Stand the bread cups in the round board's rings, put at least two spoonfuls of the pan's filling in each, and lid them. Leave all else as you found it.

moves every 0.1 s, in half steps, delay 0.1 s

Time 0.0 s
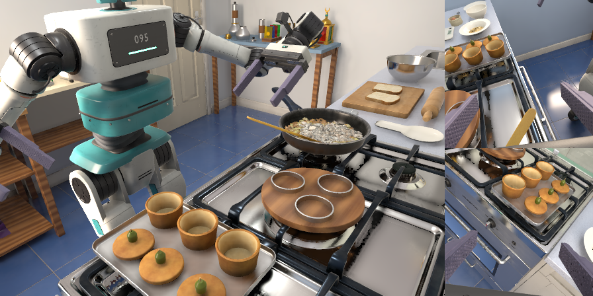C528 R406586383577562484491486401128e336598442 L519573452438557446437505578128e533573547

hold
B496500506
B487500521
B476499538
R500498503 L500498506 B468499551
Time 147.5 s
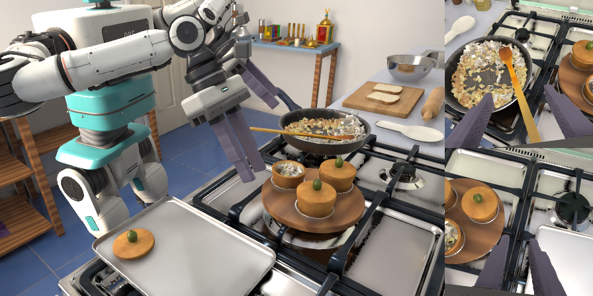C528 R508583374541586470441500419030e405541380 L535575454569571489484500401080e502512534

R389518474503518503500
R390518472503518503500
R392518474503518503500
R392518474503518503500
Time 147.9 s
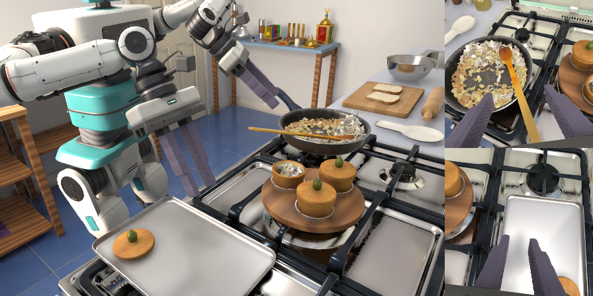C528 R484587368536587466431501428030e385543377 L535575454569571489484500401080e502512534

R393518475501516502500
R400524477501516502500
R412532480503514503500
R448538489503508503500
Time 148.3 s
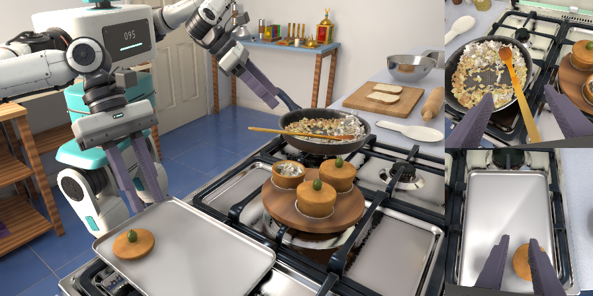C528 R461591363531588463422501437030e365542380 L535575454570571489484500401080e502512534

R483536496
R500522500
hold
R500500500
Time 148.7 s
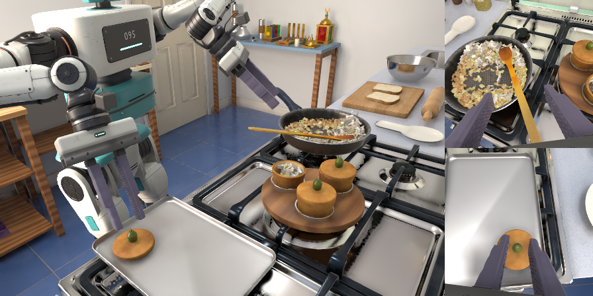C528 R457597362529588463421501439030e363543381 L535575454569571489484500401080e502512534

hold
hold
hold
hold
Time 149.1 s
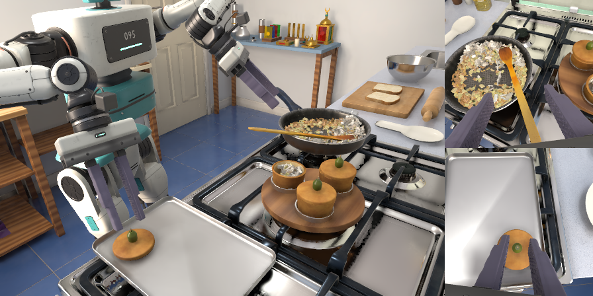C528 R457597362529588463421501439030e363543381 L535575454570571489484500401080e501512534

hold
hold
hold
R502520499497500500497
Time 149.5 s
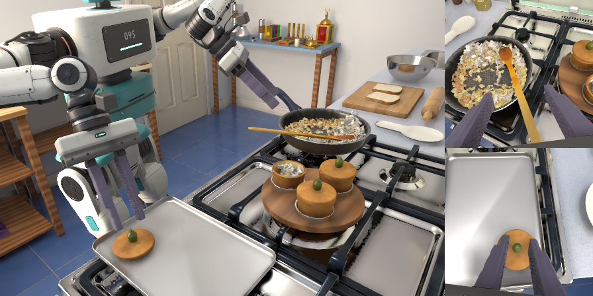C528 R457597362529588463421501439030e363543381 L535575454570571489484500401080e501512534

R502538499
R502542499
R500534500
R500520500500500500497
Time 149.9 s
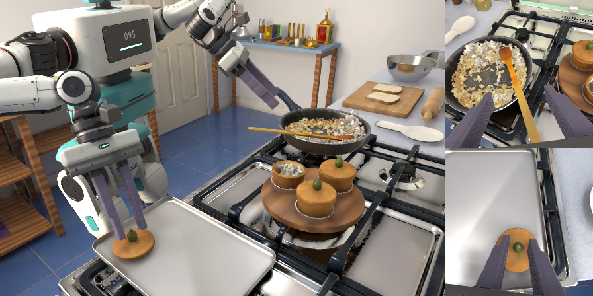C528 R458604362529588462421500439027e363544381 L535575454570571489484500401080e501512534

hold
R500500500500500500497
hold
R500498500500500500497
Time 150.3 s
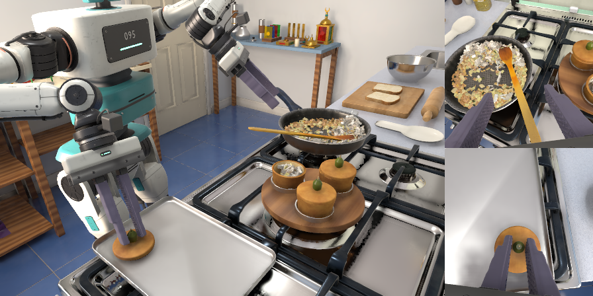C528 R457606362529588462421500439021e363544380 L535575454570571489484500401080e501512534

hold
R500500500500500500497
hold
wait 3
R500472500
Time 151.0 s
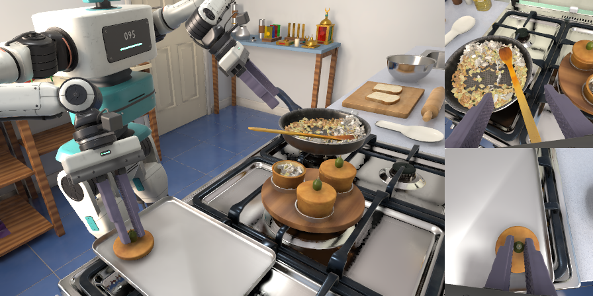C528 R457606362529588462421500439017e363544380 L535575454570571489484500401080e501512534

R501442502
R511416507500498500500
R529410515500494500500
R557434530500488500500e561490485 Le500500500
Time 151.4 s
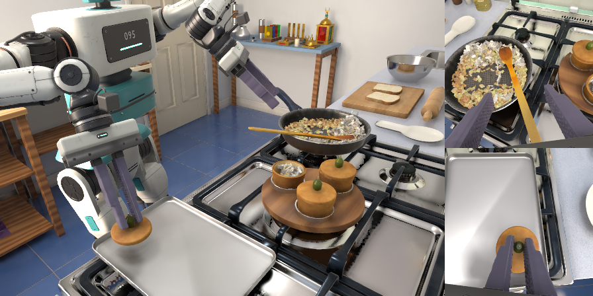C528 R458595362530588462421500438016e364543380 L535575454570571489484500401080e501512534

R584468544500482500500e585492486
R598488551500480500500e596498490
R602500555500480500500e597502497
R602502555500478500500e592500503
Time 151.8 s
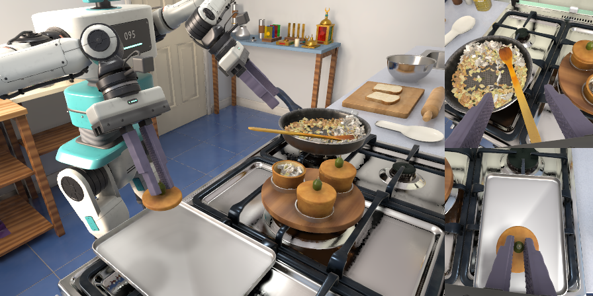C528 R477586372534588467430500428016e386542377 L535575454570571489484500401080e501512534

R599500555500478500500e590498508
R599500555499478498500e587500513
R599500555499478498500e588500520
R599500555500478500500e583498524
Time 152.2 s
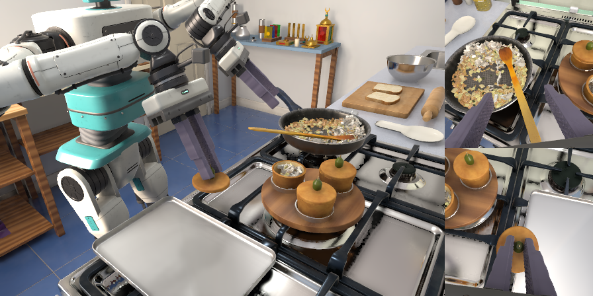C528 R497586383538588472442499419016e401541379 L535575454570571489484500401080e501512534

R600500554500478497500
R600500554500478497500
R599502555500478500500
R596500555500480500500
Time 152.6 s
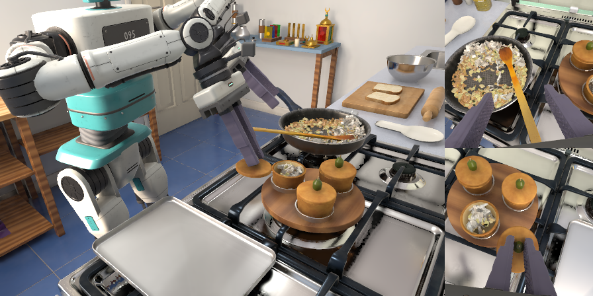C528 R521586396542588480458499409016e425541388 L535575454570571489484500401080e501512534

R588504549500480497500
R557516530
R523528512500494497500
R506520500
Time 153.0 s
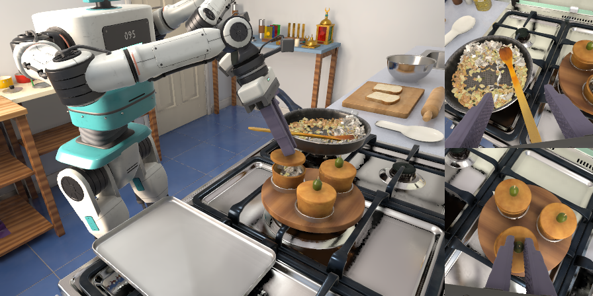C528 R536588405544588485468499405016e435541395 L535575454570571489484500401080e502512534

R500506497
hold
hold
hold
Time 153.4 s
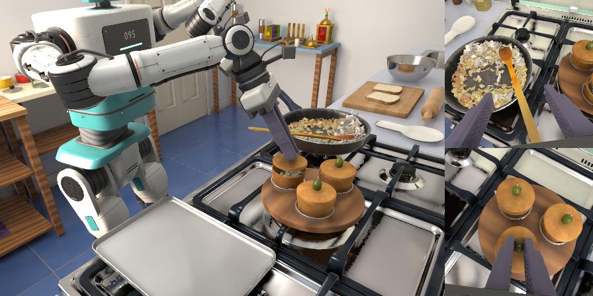C528 R537590405545588485469500405016e435543395 L535575454570571489484500401080e502512534

hold
hold
hold
hold
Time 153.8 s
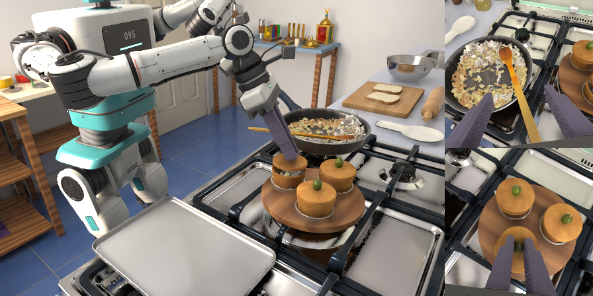C528 R537590405545588485469500405016e435543395 L535575454570571489484500401080e502512534

hold
hold
hold
hold
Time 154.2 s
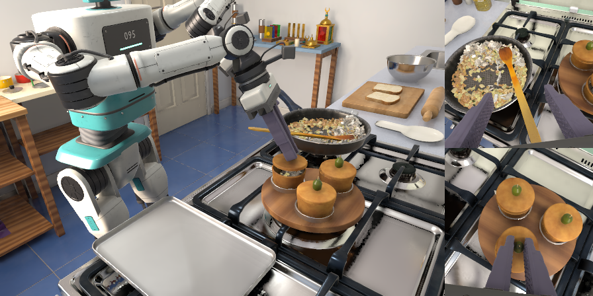C528 R537590405545588485469500405016e435543395 L535575454570571489484500401080e502512534

R498512501
R498522501
R498522501
R500514500500500500518
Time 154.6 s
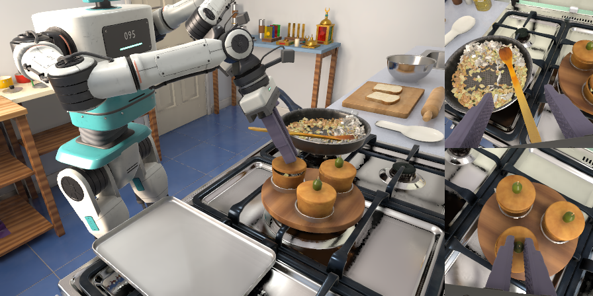C528 R537593405545588485469500405016e435544395 L535575454570571489484500401080e502512534

hold
hold
hold
hold
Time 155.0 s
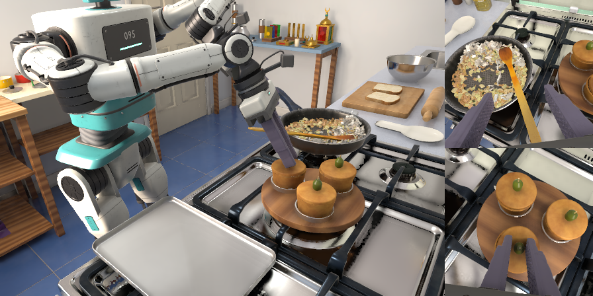C528 R537594405545588485469500405034e435545395 L535575454570571489484500401080e502512534

hold
hold
hold
hold
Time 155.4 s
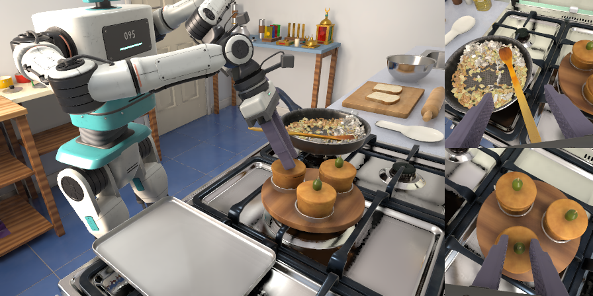C528 R537594405545588485469500405034e435545395 L535575454570571489484500401080e502512534

hold
hold
hold
hold
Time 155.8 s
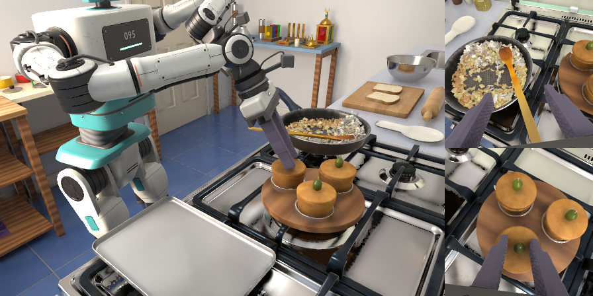C528 R537594405545588485469500405034e435545395 L535575454570571489484500401080e502512534

R497474503
R491446502
R482422491499496498500
R471416475499490496536
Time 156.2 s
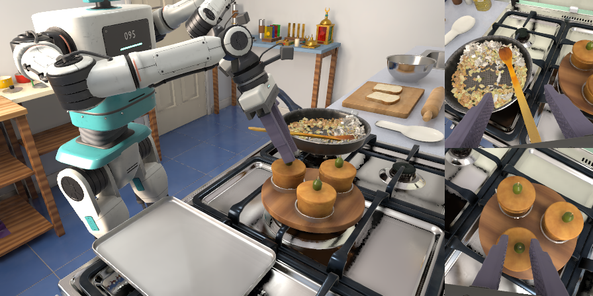C528 R536587406545588485470500405034e433540394 L535575454570571489484500401080e502512534

R463426450499482490500
R458444428500476487500
R456456420498474486500
R454458421498472486500
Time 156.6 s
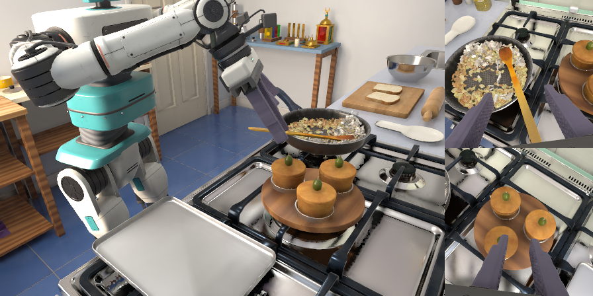C528 R527572393554584491484501401034e418539385 L535575454570571489484500401080e502512534

R455458422500472487500
R459460427500476487500
R470472446499482490500
R480484467498488494500
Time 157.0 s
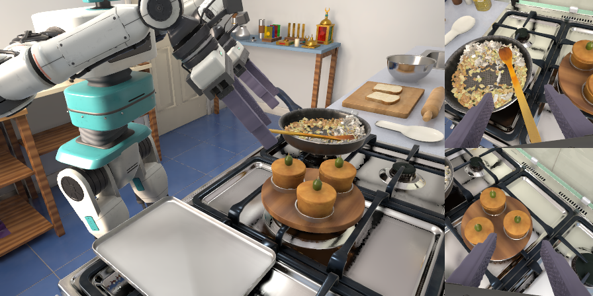C528 R518563377563578502503501400070e405540380 L535575454570571489484500401080e502512534

R490492485
R499498496500498500500
hold
hold
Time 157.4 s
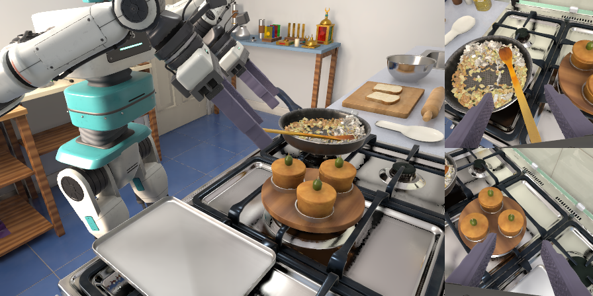C528 R516561374564577505507500400070e404540380 L535575454570571489484500401080e502512534

R500500500
hold
hold
hold
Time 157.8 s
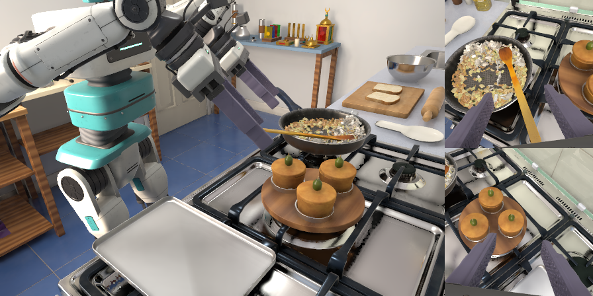C528 R516561374564577505507500400070e404540380 L535575454570571489484500401080e502512534

hold
hold
hold
hold
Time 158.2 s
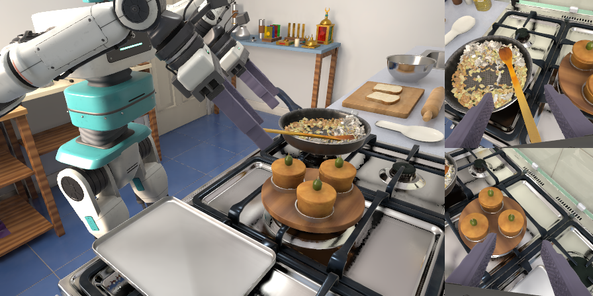C528 R516561374564577504507500400070e404540380 L535575454570571489484500401080e502512534

hold
hold
hold
hold
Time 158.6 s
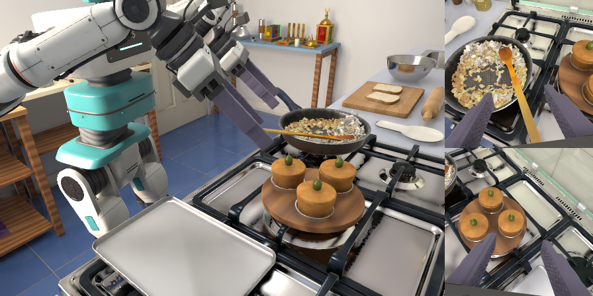C528 R516561374564577504507500400070e404540380 L535575454570571489484500401080e502512534

done
